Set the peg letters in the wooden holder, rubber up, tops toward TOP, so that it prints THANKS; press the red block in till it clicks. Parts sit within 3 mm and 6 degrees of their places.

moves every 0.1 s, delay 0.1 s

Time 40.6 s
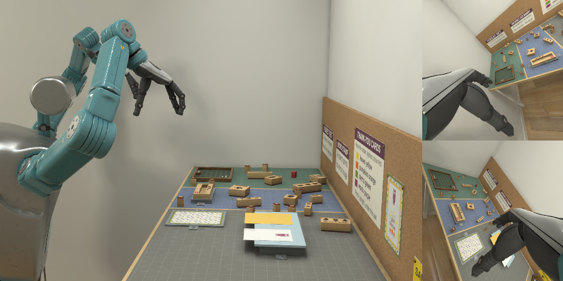C509 R464526564500600500592500539096t515488623i521606624m504606625e432535511 L419523665500600500408500461096t515512623i521394624m504394625e365512710

hold
R499497500 L499497500e504500500
R498491499e498492500 L498491499e509498499
R497483499500500499500e496485500 L497483498500500499500e509493498
R497476499e496479502 L497476499e504486495
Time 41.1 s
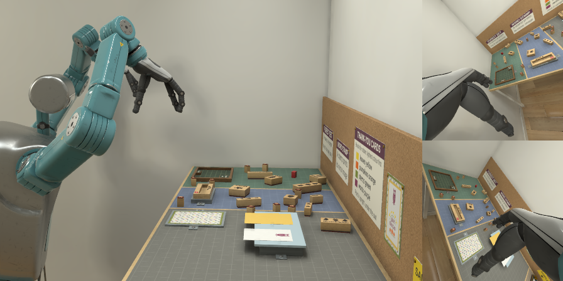C509 R464524564500600500592500539096t515488623i521606624m504606625e431533511 L418520665500600500408500461096t515512623i521394624m504394625e366512710

R498473499e498477504 L498473500e500482494
R500475500e498478504 L500476500e498480494
R501479500e498480502 L501480500e497481496
R501480500e498481501 L501480500e497482496
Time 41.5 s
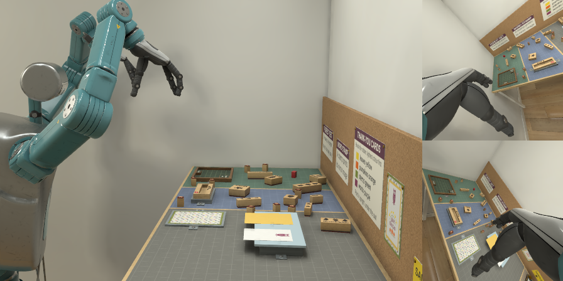C509 R463512564501600500592499539096t515488623i521606624m504606625e430523513 L417509665501600500408501461096t515512623i521394624m504394625e367504708

R500480501e498481502 L501480500e497482496
R501481501e498482502 L501481500e497483497
R502482500e498482502 L501482501e498483497
R502484500e498483501 L502483501e499484498
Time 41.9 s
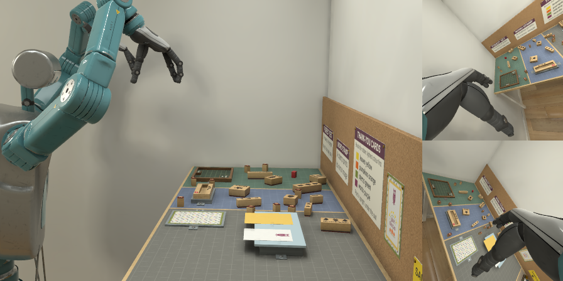C509 R463503564501600500592499539096t515488623i521606624m504606625e428513514 L418499665501600500408501461096t515512623i521394624m504394625e365495706

R502489501500500501500e498485498 L503488501500500501500e499486500
R502496502 L503496501
R502500501
hold
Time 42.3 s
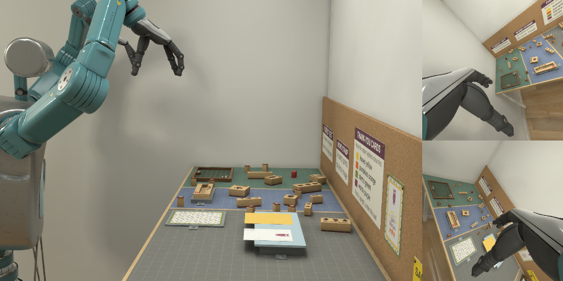C509 R464501564500600500592500539096t515488623i521606624m504606625e428509513 L419497665500600500408500461096t515512623i521394624m504394625e365491706

hold
hold
hold
B506497497
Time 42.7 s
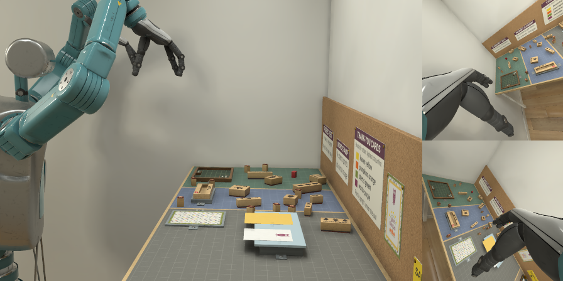C509 R464500564500600500592500539096t515488623i521606624m504606625e428509513 L419497665500600500408500461096t515512623i521394624m504394625e365491706

B516492492
B527487486
R504502499 B537482480
B545478476
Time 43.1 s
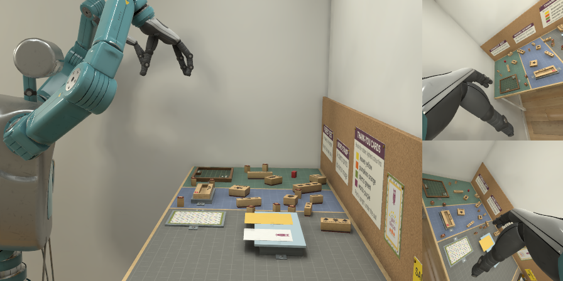C509 R474500558500600500594500535096t515488623i521606624m504606625e437509509 L433497661500600500406500465096t515512623i521394624m504394625e382491703

B551475473
B555473471
B556472470
B555472471
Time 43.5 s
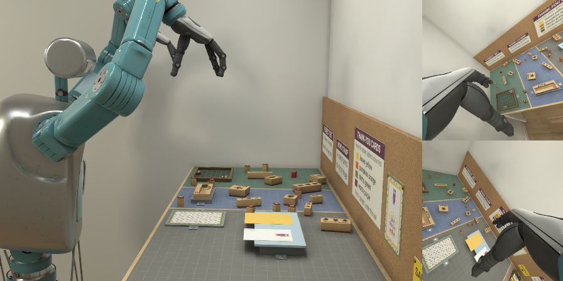C509 R494500545500600500596500528096t515488623i521606624m504606625e450509501 L461497651500600500404500472096t515512623i521394624m504394625e408491698

B552474473
B547477475
B540481479
B531485483
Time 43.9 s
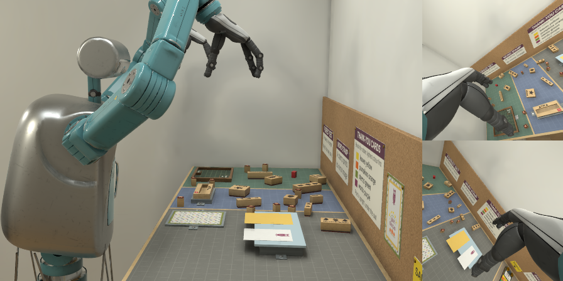C509 R514500530500600500598500520096t515488623i521606624m504606625e467509488 L490497637500600500402500480096t515512623i521394624m504394625e442491689

B521490489
B510495495
hold
hold
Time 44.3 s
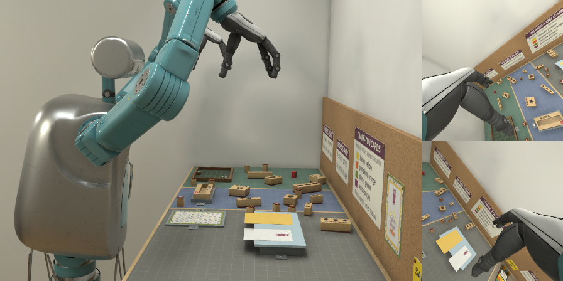C509 R521500524500600500599500517096t515488623i521606624m504606625e474509482 L500497632500600500401500483096t515512623i521394624m504394625e456491684

hold
hold
hold
hold
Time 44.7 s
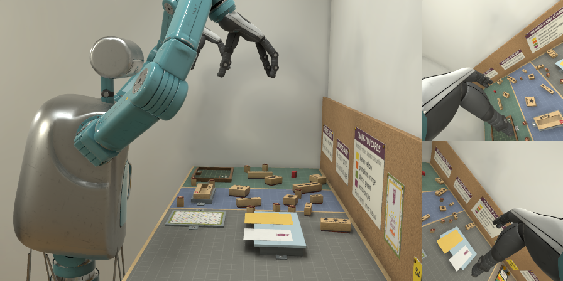C509 R520500524500600500599500517096t515488623i521606624m504606625e474509483 L499497632500600500401500483096t515512623i521394624m504394625e456491684

hold
Lm500503500
Li498500500m500520498
Li496500500m500547483
Li495500500m502556459
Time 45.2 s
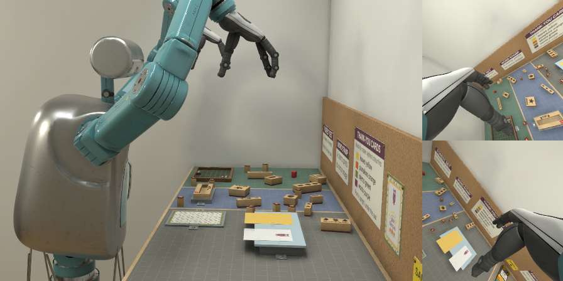C509 R520500524500600500599500517096t515488623i521606624m504606625e474509483 L499497632500600500401500483096t515512623i520394624m504406624e456491684

Lm502540454
Li498500500m502517466
hold
Lm500501495
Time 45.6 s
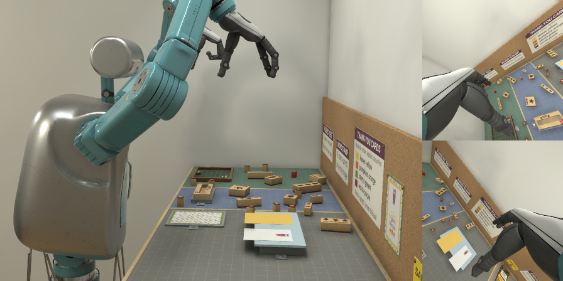C509 R520500524500600500599500517096t515488623i521606624m504606625e474509483 L499497632500600500401500483071t515512623i516396624m506456577e456491684

hold
Rm500497500
Ri498500500m500480498
Ri496500500m500453483
Ri495500500m502444459
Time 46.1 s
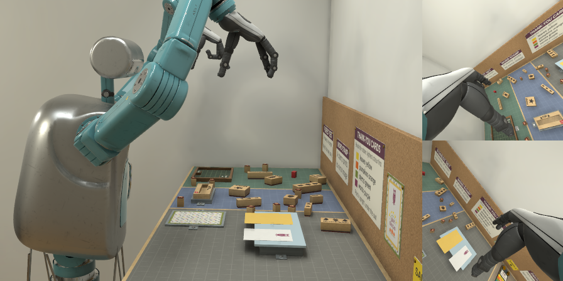C509 R520500524500600500599500517096t515488623i520606624m504594625e474509483 L499497632500600500401500483072t515512623i516394624m506457574e456491684

Rm502460454
Ri498500500m502483466
hold
hold
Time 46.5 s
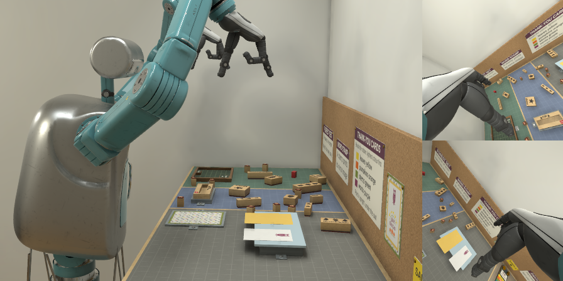C509 R520500524500600500599500517071t515488623i516604624m506544577e474509483 L499497632500600500401500483072t515512623i516394624m506457574e456491684

R502504503500498500500t500501500i499499500
R503509506500495500500t500506501i499493501e498504496
R505515510500491500500t500512501i500489501e497506494
R507519514500487500500t500515501i500486501e499509494
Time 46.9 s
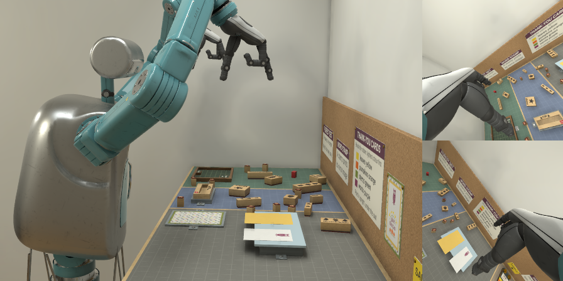C509 R521503526500600500598500522065t515491624i515600625m506543575e474510482 L499497632500600500401500483072t515512623i516394624m506457574e456491684

R510526518500484500500t500513500i500487500
R513531521500481500500t500512500i500487500
R514534523501479500500t500513500i500488500
R514536525501477500500t500514500i500487500
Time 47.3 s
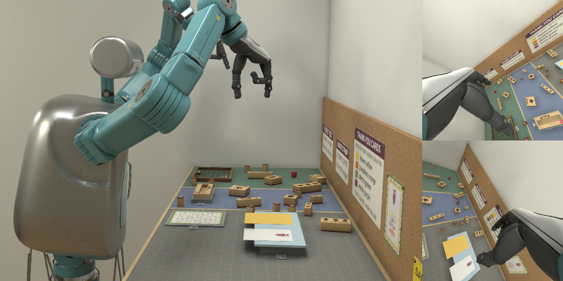C509 R527516535500600500587500550037t515510624i515582625m506543575e476517480 L499497632500600500401500483072t515512623i516394624m506457574e456491684

R514537526500477500500t500511500i500488500
R515537526500477500500t500509500i500495500
R515538527500476500500t500503500i500495500
R515538527501476500500t500502500
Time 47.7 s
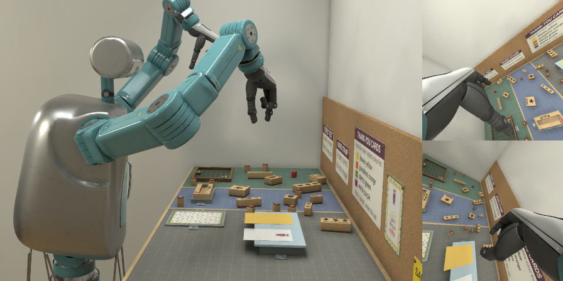C509 R533533547500600499564501577021t515522624i515572625m506543575e482525482 L499497632500600500401500483072t515512623i516394624m506457574e456491684

R515537526501477500500t500499500i500499500
R514537526500477500500t501507499i501493499m500500499
R514538526500477500500t500502500i500499500m500501500
R515538526500477500500t500505499i500495499m500500499
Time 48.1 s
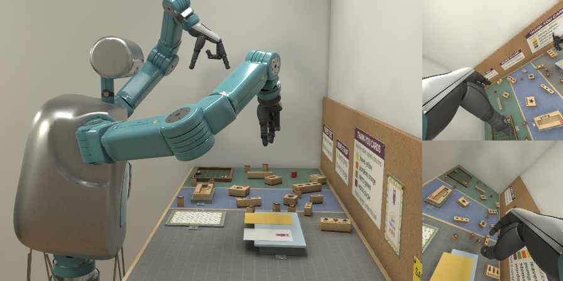C509 R538547557500600500538500592016t516524624i516568625m506543574e488530487 L499497632500600500401500483072t515512623i516394624m506457574e456491684

R515538526500476500500t499499500i499502500m500500501
R515537526500476499500
R514537526500477499500e518514531
R513537524500479500500e516513533
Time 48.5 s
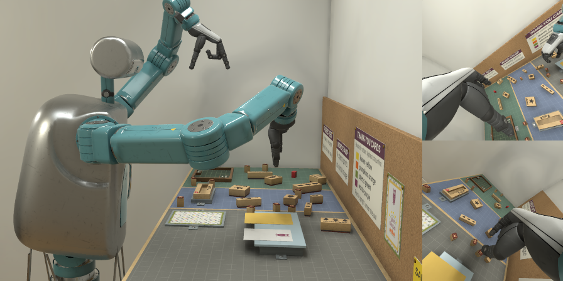C509 R545563568500600500504500600016t515525624i515568625m506543575e497538498 L499497632500600500401500483072t515512623i516394624m506457574e456491684

R511536520500482500500e513514530
R509535516500486499500e509514525
R506532511500490499500e506513517
R503527506500494499500
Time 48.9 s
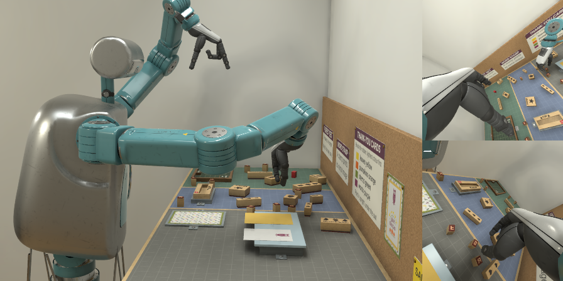C509 R550580577500600500478500597016t515524624i515569625m506543575e503545513 L499497632500600500401500483072t515512623i516394624m506457574e456491684

R502520503
R501513501
R500507500500500500500
hold
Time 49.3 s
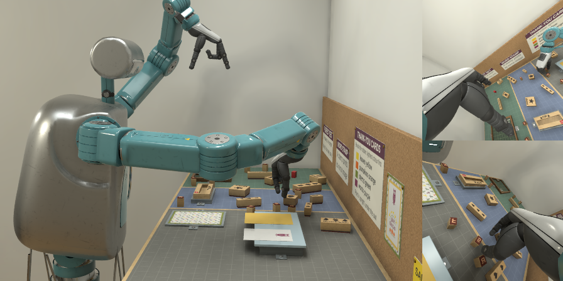C509 R550587578500600500476500597016t515524624i515569625m506543575e503548514 L499497632500600500401500483072t515512623i516394624m506457574e456491684

hold
hold
hold
R497504500
R494508500
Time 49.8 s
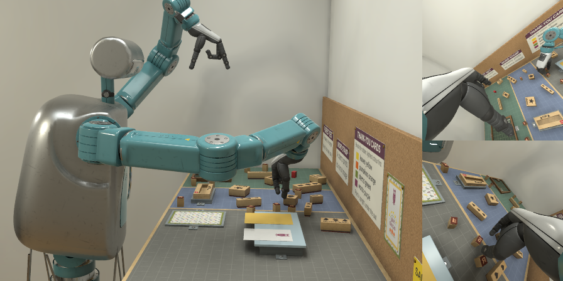C509 R550587578500600500476500597016t515524624i515569625m506543575e503548514 L499497632500600500401500483072t515512623i516394624m506457574e456491684

R493514499
R495518500t500502500i500499500
R497517500500499500500t500504500i500497500
R499513500
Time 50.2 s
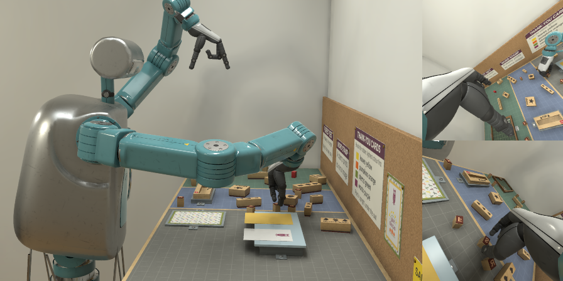C509 R547593577500600500475500597015t515525624i515568625m506543575e502552511 L499497632500600500401500483072t515512623i516394624m506457574e456491684

Rt500504500i500496500
R500502500t500503500i500496500
Rt500503500
Rt500503500i500496500
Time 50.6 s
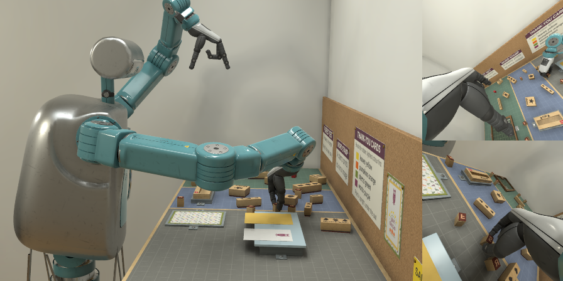C509 R547596577500600500475500597009t515530624i515564625m506543575e502553511 L499497632500600500401500483072t515512623i516394624m506457574e456491684

Rt500503500i500496500
Rt500501500i500498500m500500499
Rt501505498i501495498m500500497
Rt500506498i501494498
R500499500t500508498i501492498m500500497
R500494500m500500497
R500487500m500500497
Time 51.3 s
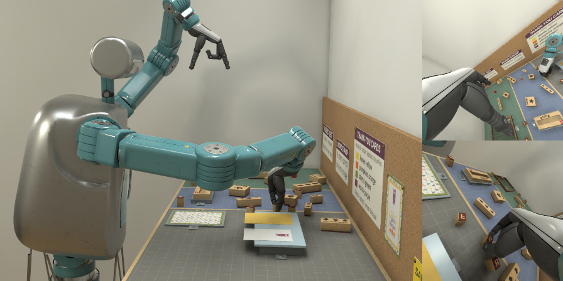C509 R547596577500600500475500597006t515531624i516562625m506543572e502553511 L499497632500600500401500483072t515512623i516394624m506457574e456491684

R500476500t501508498m500500497
R499466502500499500500m500500497e502481502
R492462508500495500500
R484466516500489500500m500500497
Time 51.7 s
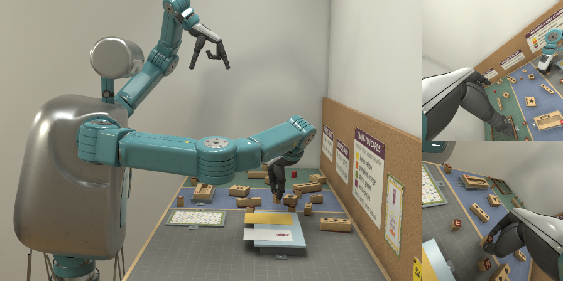C509 R547586578500600500474500597006t515531624i515562625m506544568e503548511 L499497632500600500401500483072t515512623i516394624m506457574e456491684

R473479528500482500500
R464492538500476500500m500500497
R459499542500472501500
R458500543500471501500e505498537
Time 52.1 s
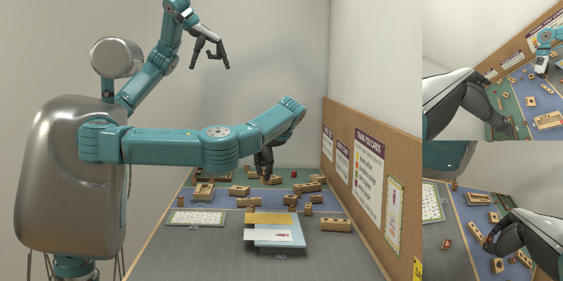C509 R536576589501600500451500587006t515531624i515562625m507544565e505544519 L499497632500600500401500483072t515512623i516394624m506457574e456491684

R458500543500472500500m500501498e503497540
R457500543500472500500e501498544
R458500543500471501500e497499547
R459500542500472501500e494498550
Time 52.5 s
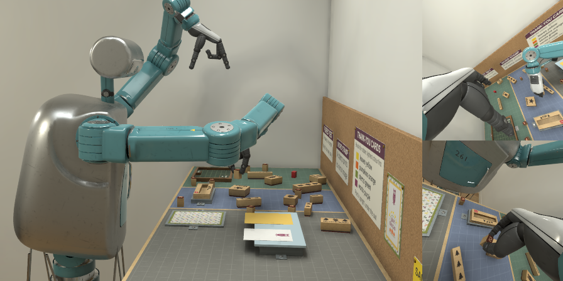C509 R518576607501600500419500559007t515531624i515562625m507544563e506544536 L499497632500600500401500483072t515512623i516394624m506457574e456491684

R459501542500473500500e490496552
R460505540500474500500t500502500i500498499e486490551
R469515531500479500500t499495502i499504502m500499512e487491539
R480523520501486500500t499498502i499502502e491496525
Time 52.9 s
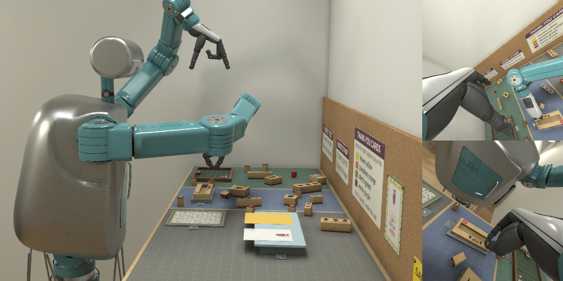C509 R500577625500600500402500521000t516539622i516555623m507545562e502541559 L499497632500600500401500483072t515512623i516394624m506457574e456491684

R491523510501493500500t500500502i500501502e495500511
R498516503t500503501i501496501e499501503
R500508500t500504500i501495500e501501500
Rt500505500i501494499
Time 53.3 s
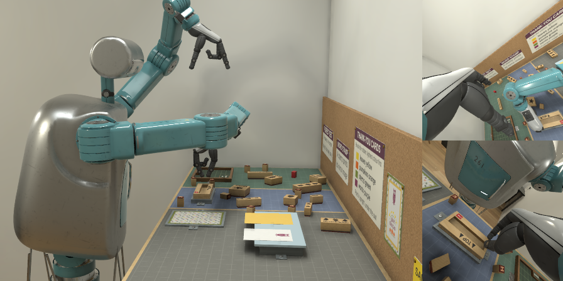C509 R495586631500600500400500508000t515537624i516557626m507543574e499541566 L499497632500600500401500483072t515512623i516394624m506457574e456491684

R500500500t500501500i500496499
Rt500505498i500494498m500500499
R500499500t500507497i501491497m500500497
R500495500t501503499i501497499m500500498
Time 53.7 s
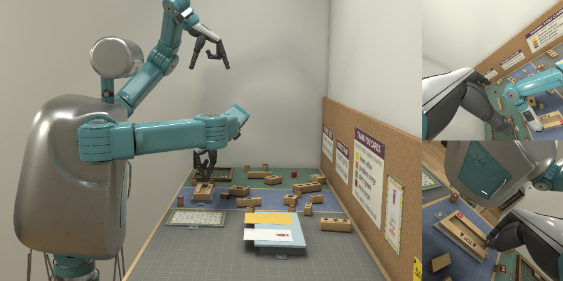C509 R495586631500600500400500508000t515540624i516552626m507544574e500541566 L499497632500600500401500483072t515512623i516394624m506457574e456491684

R501489499499501500500t500494500i499507500m499500500
R504483497496510501500t500487500i498516501m500500502
R508480495493521502500t500487500i498517501m500500502
R513486491490531503500i499510500e507490481
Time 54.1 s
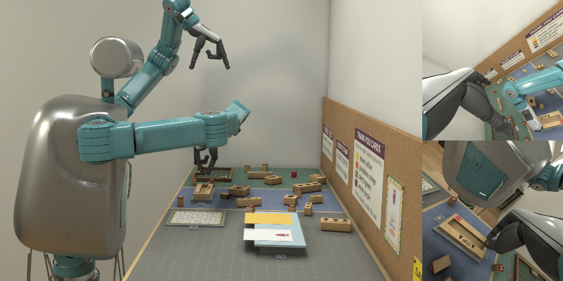C509 R496581630499600497402500518004t515533624i516561626m506544574e500538564 L499497633500600500401500483072t515512623i516394624m506457574e456491684

R516495489488538505500e508492474
R517500488488541507500
R518500488489541509500
R518501487491541511500
